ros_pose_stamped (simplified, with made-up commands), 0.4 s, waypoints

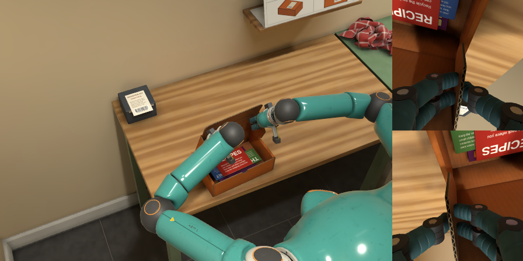R 547 -115 171, 56 -5 -83, 18 98 6, 0, tips 0 -11 144, 12 2 144, -12 4 145. L 551 94 174, 56 5 -83, -16 99 -5, 0, tips 0 8 145, 12 -5 146, -12 -8 145. Base. Camera -251 552 1364, 57 -30 -77, -49 -87 -2
right_pose: {position: {x: 0.5472, y: -0.1145, z: 0.1714}, orientation: {x: 0.094, y: 0.952, z: 0.003, w: 0.292}}
right_gripper: {position: 0.0000}
right_thumb: {thumb_x: 0.0000, thumb_y: -0.0112, thumb_z: 0.1444}
right_index: {index_x: 0.0115, index_y: 0.0020, index_z: 0.1436}
right_middle: {middle_x: -0.0115, middle_y: 0.0041, middle_z: 0.1452}
left_pose: {position: {x: 0.5506, y: 0.0943, z: 0.1739}, orientation: {x: -0.084, y: 0.953, z: -0.002, w: 0.293}}
left_gripper: {position: 0.0000}
left_thumb: {thumb_x: 0.0000, thumb_y: 0.0079, thumb_z: 0.1454}
left_index: {index_x: 0.0115, index_y: -0.0050, index_z: 0.1457}
left_middle: {middle_x: -0.0115, middle_y: -0.0075, middle_z: 0.1454}
base: {forward: 0.0000, left: 0.0000, turn_left: 0.000}

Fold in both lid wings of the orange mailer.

right_pose: {position: {x: 0.5181, y: -0.1146, z: 0.1384}, orientation: {x: 0.064, y: 0.885, z: 0.012, w: 0.462}}
right_gripper: {position: 0.0006}
right_thumb: {thumb_x: 0.0000, thumb_y: 0.0106, thumb_z: 0.1324}
right_index: {index_x: 0.0115, index_y: -0.0104, index_z: 0.1375}
right_middle: {middle_x: -0.0115, middle_y: -0.0086, middle_z: 0.1386}
left_pose: {position: {x: 0.5221, y: 0.0942, z: 0.1411}, orientation: {x: -0.053, y: 0.885, z: -0.014, w: 0.463}}
left_thumb: {thumb_x: 0.0000, thumb_y: -0.0169, thumb_z: 0.1315}
left_index: {index_x: 0.0115, index_y: 0.0119, index_z: 0.1367}
left_middle: {middle_x: -0.0115, middle_y: 0.0056, middle_z: 0.1393}
